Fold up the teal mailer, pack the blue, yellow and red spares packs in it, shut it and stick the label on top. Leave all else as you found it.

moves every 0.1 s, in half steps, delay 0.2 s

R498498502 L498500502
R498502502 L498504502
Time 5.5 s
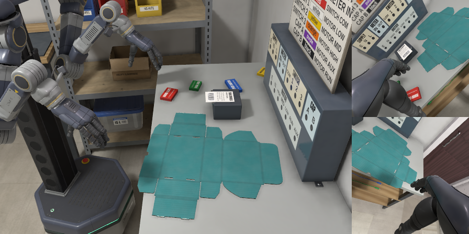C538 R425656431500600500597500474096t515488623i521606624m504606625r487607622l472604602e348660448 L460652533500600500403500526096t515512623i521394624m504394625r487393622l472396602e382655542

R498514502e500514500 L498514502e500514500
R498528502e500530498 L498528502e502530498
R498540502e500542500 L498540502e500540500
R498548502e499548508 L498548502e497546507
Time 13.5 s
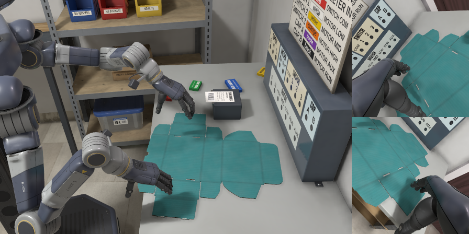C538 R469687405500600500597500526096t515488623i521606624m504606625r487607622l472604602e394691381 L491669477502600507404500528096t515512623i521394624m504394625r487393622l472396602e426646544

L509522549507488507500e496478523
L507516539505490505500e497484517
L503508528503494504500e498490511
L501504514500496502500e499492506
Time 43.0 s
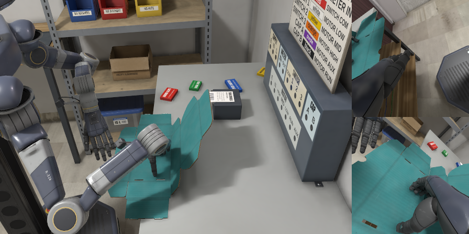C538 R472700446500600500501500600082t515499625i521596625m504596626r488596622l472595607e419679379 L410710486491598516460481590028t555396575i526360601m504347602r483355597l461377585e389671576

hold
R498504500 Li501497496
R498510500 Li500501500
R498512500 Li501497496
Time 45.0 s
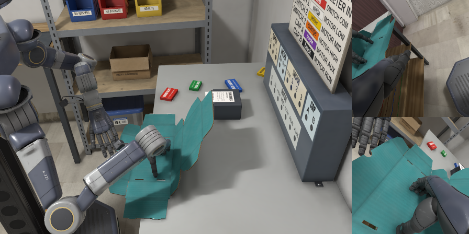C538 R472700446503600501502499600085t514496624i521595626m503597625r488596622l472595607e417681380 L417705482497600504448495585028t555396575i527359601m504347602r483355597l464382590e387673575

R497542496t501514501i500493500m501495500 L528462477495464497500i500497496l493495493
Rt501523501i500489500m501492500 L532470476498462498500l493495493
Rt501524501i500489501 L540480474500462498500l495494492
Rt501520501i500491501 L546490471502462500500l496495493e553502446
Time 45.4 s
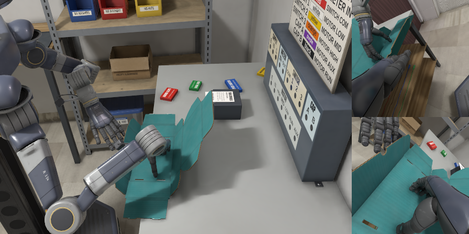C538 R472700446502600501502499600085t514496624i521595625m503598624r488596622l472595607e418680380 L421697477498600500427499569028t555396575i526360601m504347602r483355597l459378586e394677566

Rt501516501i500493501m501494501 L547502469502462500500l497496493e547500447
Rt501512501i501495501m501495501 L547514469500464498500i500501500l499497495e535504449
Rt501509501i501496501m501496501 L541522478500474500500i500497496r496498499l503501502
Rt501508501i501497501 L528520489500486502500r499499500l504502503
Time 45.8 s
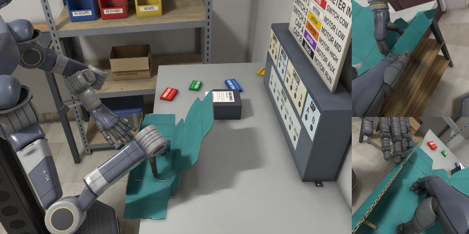C538 R472700446502600501501499600085t514496624i520595625m503597624r488596622l472595607e418680380 L429696471499600500413499549028t555396575i526359600m506347603r484356598l455374580e402677557

Rt501506501i501498500m501497501 L497502507502506502500m497499498
L468484524502524502500m496498498
Rt501505501i501499500 L454476539500532502500i500501500m496499499l500499499
Rt501505501m501498501 L452472549500532502500i501498497r500503503l500499499
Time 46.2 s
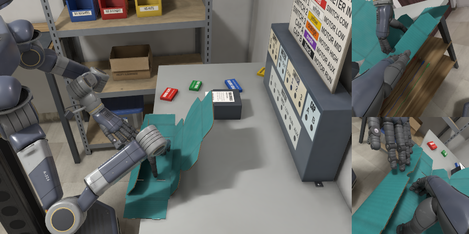C538 R472700446502600501501499600085t514496624i520595625m503597624r488596622l472595607e418680380 L430696472500600500413500549028t555396575i526359600m505347602r483355598l460378586e402678556

Rt501504501 L453464565500528502500i501497496m500500501r499500499e448482572
Ri501500501 L459462578500524502500m502500501r499502501l500499498e433478579
L478468583499516504500r499498497e422482573
L502474581m501500499r500498498
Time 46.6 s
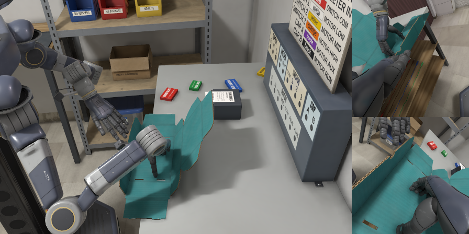C538 R472700446502600501501499600085t514496624i520595625m503597624r488596622l472595607e418680380 L420689485500600500424500565029t555396575i527360601m503346601r482357599l460377585e391675571

L533482579497502507500m500499498l500499499
L554488574495502507500i500497496
L541494545495500505500m500499498
Rt501503501 Lm500498497l500499498
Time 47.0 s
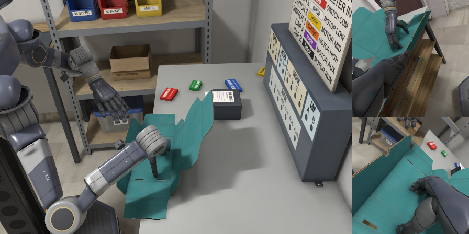C538 R472700446502600501501499600085t514496624i520595626m503597624r488596622l472595607e418680380 L425684503496600497426499568028t555396575i527360601m504348604r482355597l460377586e376673580

hold
L502502498m500497497
Rt501504501 Ll500499499
Rt501506501i501499500 Lt501500500m500499499l500499499
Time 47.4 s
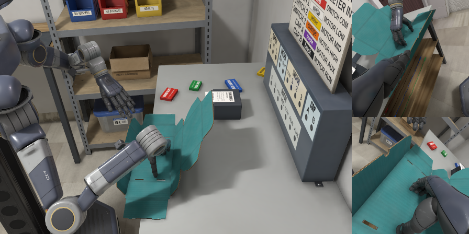C538 R472700446502600501501499600085t514496624i520594626m503596624r488596622l472595607e418680380 L427684505496600496426500567027t555396575i526360601m504349605r482355597l460378586e375673581

Lt511507504i499502502m500503503r500501501
Lt523532520i497513512m500515513r501506506l500501501
Rm501498501 Lt513562538i496523518m500530519r502512511l504506507
Lt479584545i496524516m500533516r504527519l508512512
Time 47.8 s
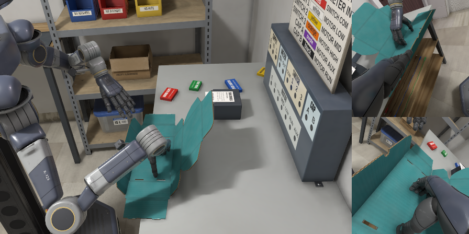C538 R472700446502600501501499600085t514496624i520594625m503596624r488596622l472595607e418680380 L427684505496600496426499567032t568406580i525365606m504352608r482357599l460378586e375673581

Lt442585529m500530509r504527517l509513512
Li499513506r503522511l506509507
Lt472528499i500507503r501513505l503505504
Lt491510497l502504503
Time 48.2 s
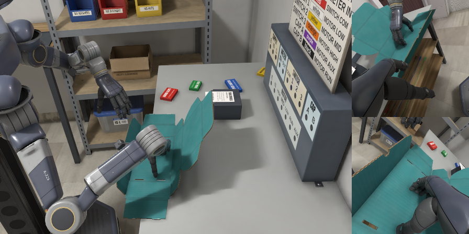C538 R472700446502600501501499600085t514496624i520594625m503596624r488596622l472595607e418680380 L426684505496600496426499567096t528502626i521390622m505391625r487387620l470391599e375673581

L508500499t494496500i500505502m499505500r500507501l502506504
Rt501505501 L536494510494498501500i500505502m499506500
Ri501500500 L567488520488494502500t497493501m500505500r500505500l501503502
Rt501504501 L577488523486494501500i500504500m500505500r500504500l500503502e512494500
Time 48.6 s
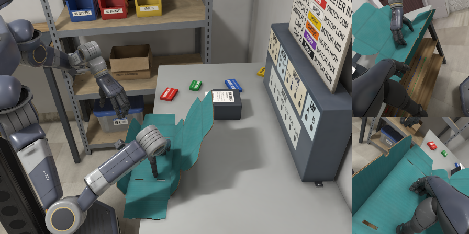C538 R472700446502600501501499600085t514496624i520594625m503596624r488596622l472595607e418680380 L429684506495600494426500567095t516507624i521397625m504397625r487397622l472398603e375672581

L577492521486494501500i500502500m500505500r500504500l500504502e516492499
Rm501499501 L577494519486494501500i500500499m500505500r500505500
L574494515486494501500m500505500r500505500l500502501
L571496512488494500500i500496498m500505500r500505500l500501501
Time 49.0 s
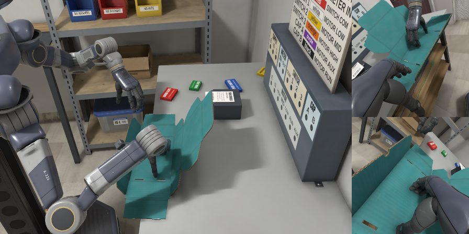C538 R472700446502600501501499600085t514495624i520594625m503596624r488596622l472595607e418680380 L446681510495598483423507563084t515503625i521405627m504403625r487402622l472402605e379671580

L571498510488494500500t500506499i500494498m500505500r500505500l500502501
L569500508488496500500i500491497m500505500r500505500l500503502
L566502504488498500500m500505500r500505500l500505502e529492491
L565502502488498500500m500505500r500505500l500503501e531490490
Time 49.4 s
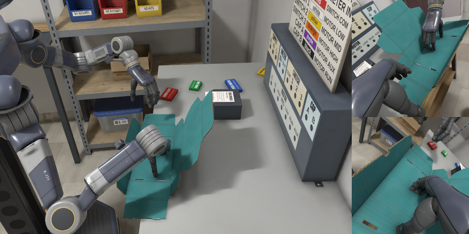C538 R472700446502600501501499600085t514496624i520594625m503596624r488596622l472595607e418680380 L461680513495596473420512559086t515508624i521403627m504409625r487409622l472405607e385671578

L565502500488496500500m500505500r500505500l501505502e532492486
L562506497488498502500m500505500r500505500l501508501
L560510493488498502500m500505500r500505500
L559514491488498500500m500505500r500505500l500505500
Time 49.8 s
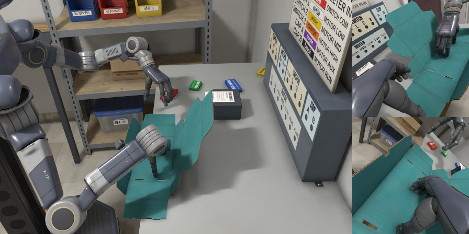C538 R472700446502600501501499600085t514496624i520594625m503596624r488596622l472595607e418680380 L474681513494593464420517557085t515508624i521400626m504416625r487415622l473412609e393668575

L559520489488500500500m500505500r500505500l499504500
L557526488488500502500m500505500r500505500l500505500
L556530484490500502500m500505500r500505500l500505500
L554534482490500502500m500505500r500505500l500505500
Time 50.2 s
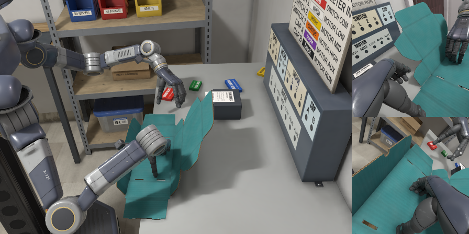C538 R472700446502600501501499600085t514496624i520594625m503596624r488596622l472595607e418680380 L487684511493589456419521555082t515508624i521400626m504422625r487421622l472419609e400668569

L553538480490500502500m500505500r500505500l500505500
L551540479488500502500m500505500r500505500l500505500
L547538477490500502500m500505500r500505500l500505500
L530524484494500501500m500505500r500505500l500505500
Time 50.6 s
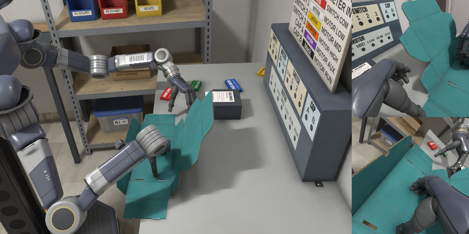C538 R472700446502600501501499600085t514496624i520594625m503596624r488596622l472595607e418680380 L497691507492586449419524554079t515508624i521400626m504428625r487427622l472425609e406668563

Lm500505500r500505500l500505500
L502502498m500505500r500505500l500505500
L500502498m500505500r500505500l500505500
Lm500505500r500505500l500505500
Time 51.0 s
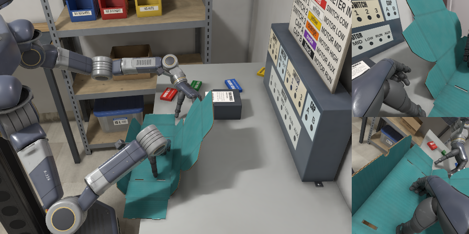C538 R472700446502600501501499600085t515496624i521594625m503596624r488596622l472595607e418680380 L502695504491584446419526553076t515508624i521400626m504435625r487434622l472432609e411667557

Lm500505500r500505500l500505500
L504502497m500505500r500505500l500505500
L506504497m500505500r500506500l500505500
Lm500505500r500506500l500505500
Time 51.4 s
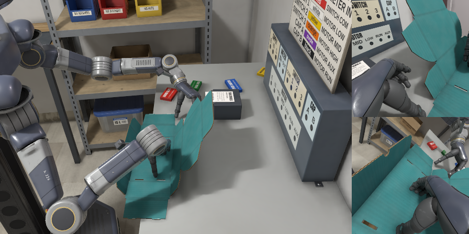C538 R472700446502600501501499600085t515496624i521594625m503596624r488596622l472595607e418680380 L502695504491584446419526553072t515508624i521400626m504441625r487440622l472438609e411667557

Lm500505500r500506500l500505500
Lm500505500r500505500l501506500
Lt500495501i500499499m500500499r500480500l500482500
Lt500497500i500498499m500502499r500486500l499486501
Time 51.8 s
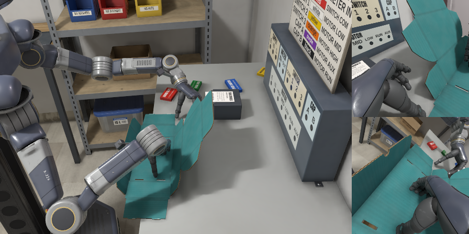C538 R472700446502600501501499600085t515496624i521594625m503596624r488596622l472595607e418680380 L502695504491584446419526553069t515508624i521400626m504447626r487448622l472445609e412667556

Lt500496500i500500499m500502500r500505499l501506499
Lt500497500r500507499l501508499
Lt499496500r501507499l502509499
Lt499496500r501506500l501505499
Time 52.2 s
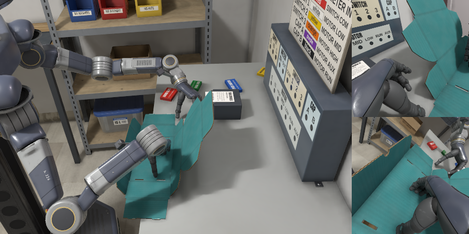C538 R472700446502600501501499600085t515496624i521594625m503596624r488596622l472595607e418680380 L502695504491584446419526553061t516503625i520404627m504449625r487443622l472442610e412667556

Lr500505500
Lt500497500i501491498r500505500l500503500
Lt500497500
Lt500496500
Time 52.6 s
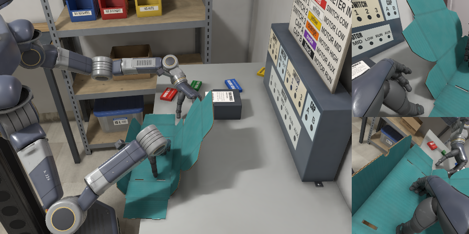C538 R472700446502600501501499600085t515496624i521594625m503596624r488596622l472595607e418680380 L502695504491584446419526553057t515499625i521403627m504450625r488448622l472447609e412667556

Lt500496500
Lt500495499i500498499
Lt500494499
Lt500492500
Lt500490500
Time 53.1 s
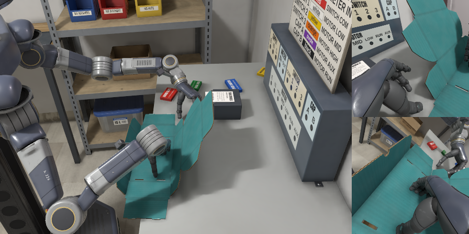C538 R472700446502600501501499600085t515496624i521594625m503596624r488596622l472595607e418680380 L502695504491584446419526553053t515492624i521399626m504450625r488449622l472447609e412667556

Lt500491500
Lt500492500
Lt500493500
Lt500493500
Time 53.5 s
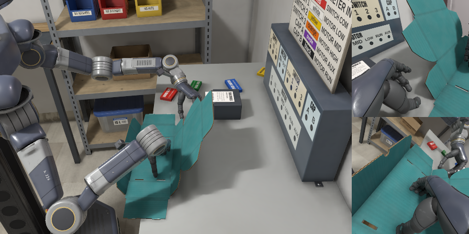C538 R472700446502600501501499600085t515496624i521594625m503596624r488596622l472595607e418680380 L502695504491584446419526553040t515481624i521401626m504450625r488449622l472447609e412667556

Lt500494500
Lt500494500
Lt500495500
Lt500495500
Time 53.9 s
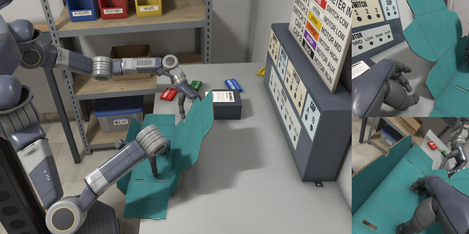C538 R472700446502600501501499600085t515496624i521594625m503596624r488596622l472595607e418680380 L502695504491584446419526553032t515473624i521401626m504450625r488449622l472447609e412667556

Lt500495500
Lt500495500
Lt500496500
Lt500496500
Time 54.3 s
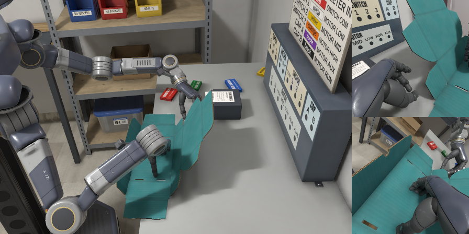C538 R472700446502600501501499600085t515496624i521594625m503596624r488596622l472595607e418680380 L502695504491584446419526553026t515467624i521401626m504450625r488449622l472447609e412667556

Lt500496500
Lt499496500
Lt499496500
Lt500496500
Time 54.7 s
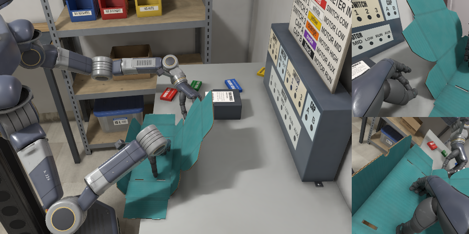C538 R472700446502600501501499600085t515496624i521594625m503596624r488596622l472595607e418680380 L502695504491584446419526553022t515462624i521401626m504450625r488449622l472447609e412667556

Lr500497500l500498500
Lt501496499i500499500m500501500r500480500l500480500
Lt500499500i500496499m499500500r500484500l500483500
Lt500498500i500500499m500500499r500506500l501506499
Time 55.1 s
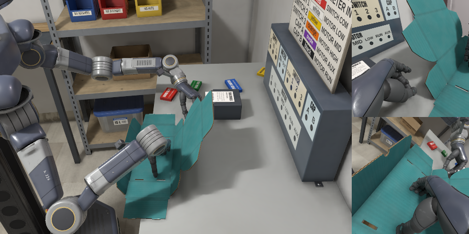C538 R472700446502600501501499600085t515496624i521594625m503596624r488596622l472595607e418680380 L502695504491584446419526553018t515458624i521401626m504450625r488443622l472441610e412667556

Lm500500499r500506500l501506500
Lt500499500i500504500r500507499l501506499
Li500504500r500506499l501506500
Li500505500r500505500l500505500
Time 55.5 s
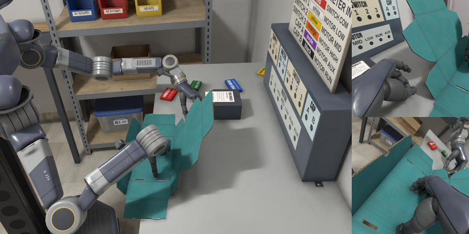C538 R472700446502600501501499600085t515496624i521594625m503596624r488596622l472595607e418680380 L502695504491584446419526553017t515457625i521402626m504449625r487443622l472440609e412667556

Lt500501500i500504500r500505500l500505500
Li500504500
Li500504500l500502500
Li500504500
Li500504500
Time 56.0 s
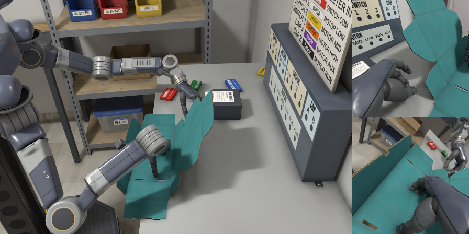C538 R472700446502600501501499600085t515496624i521594625m503596624r488596622l472595607e418680380 L502695504491584446419526553013t515458625i521410626m504449625r487449622l472447609e412667556

Li500504500
Li500504500
Li500504500
Li500504500
Li500504500
Li500505500
Li500505500
L499504492i500505500m500500501
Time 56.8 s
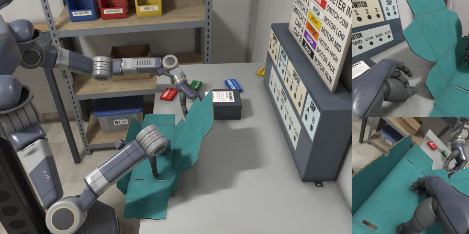C538 R472700446502600501501499600085t515496624i521594625m503596624r488596622l472595607e418680380 L502695504491584446419526553009t515458625i521418626m504449625r487449622l472447609e412667556

L488512470i500505500e492510503
L475514450502498500500i500505500
L456502459504492499500i500506500
L439486478506484499500i500506500
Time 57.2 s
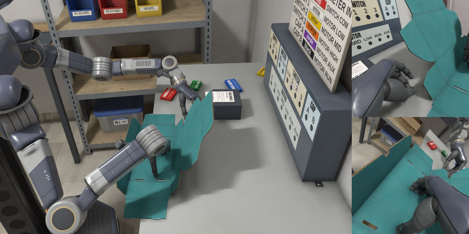C538 R472700446502600501501499600085t515496624i521594625m503596624r488596622l472595607e418680380 L500697500491584446419525553006t515458625i521425626m504449626r487449622l472447609e409669557

L436476483509476496500i500506500
L442476474511470496500i500506500
L451480454511468496500i500506500
L462486436512468498500i500506500
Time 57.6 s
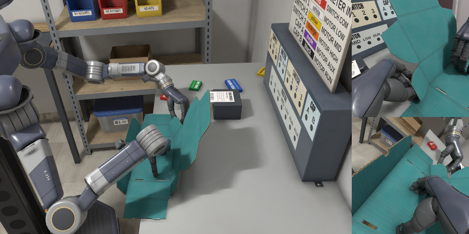C538 R472700446502600501501499600085t515495624i521594625m503596624r488596622l472595607e418680380 L488694495501587451413525542002t515458624i521432626m504449626r487449622l472447609e397676564

L479496429512468498500i500506500
L495506430512468498500i500506500
L513516435510470500500i501506500
L523522445508476501500i501506500e540498450
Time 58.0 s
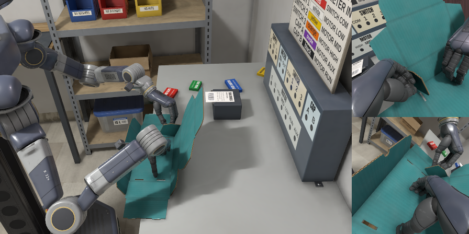C538 R472700446502600501501499600085t514496624i520594625m503596624r488596622l472595607e418680380 L482691483514591460405524522000t515458625i520441626m504449626r487449622l472447609e398680559

L519518468506486501500i500506500
L507506495t500497499i500501499m500501499
L488492523t500493498i499502499m500502499
L474484547t500494498i500500499
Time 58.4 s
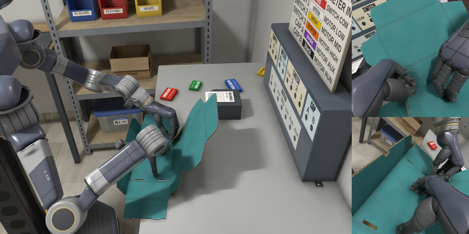C538 R472700446502600501501499600085t514496624i520594625m503596624r488596622l472595607e418680380 L485694474519593467403523509000t515459625i521447626m504449626r487449622l472447609e403679552

L475488562
L476498567498500502500i500502499e448512540
L460510572495500505500e430520539
L445514577491500508500e410530532
